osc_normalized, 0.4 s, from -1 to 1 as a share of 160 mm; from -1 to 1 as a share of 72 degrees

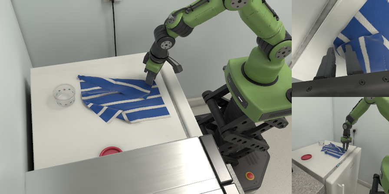R 462 -72 27, 10 -9 -99, 64 77 0, 24. Camera 744 668 882, -22 -59 -78, -96 26 7

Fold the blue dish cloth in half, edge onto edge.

[0.002, 0.001, 0.043, 0.000, 0.000, 0.000, 0.49]
